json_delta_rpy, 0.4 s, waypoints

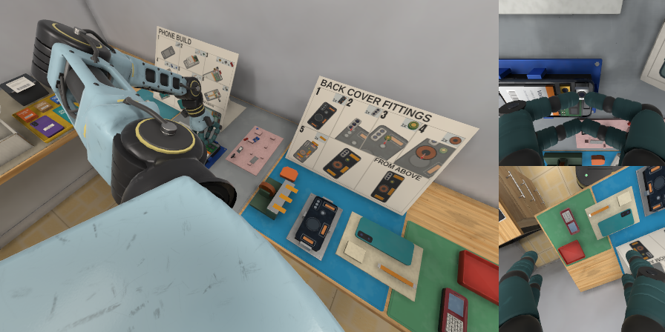R 545 -164 332, 0 0 -100, 0 100 0, 112, tips 19 -66 131, 19 66 131, -19 66 131, -19 -66 131. L 239 586 36, 9 -21 -97, 91 41 0, 5, tips 19 10 110, 19 -11 110, -19 -7 108, -19 7 109. Base. Head 58 55. Camera 91 63 624, 30 48 -82, 85 -53 0

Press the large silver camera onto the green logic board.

{"right": {"position": {"x": -0.3, "y": -0.2, "z": 0.1}}, "left": {"position": {"x": 2.1, "y": -2.0, "z": -9.5}, "rotation": {"roll": -0.1, "pitch": 0.1, "yaw": 0.5}, "grip": 0.00, "thumb": {"thumb_x": 0.0, "thumb_y": -2.3, "thumb_z": -1.5}, "index": {"index_x": 0.0, "index_y": 3.9, "index_z": -2.2}, "middle": {"middle_x": 0.0, "middle_y": 1.8, "middle_z": -0.8}, "ring": {"ring_x": 0.0, "ring_y": -1.8, "ring_z": -1.3}}, "base": {"forward": -0.1, "left": 0.0, "turn_left": 0.0}}
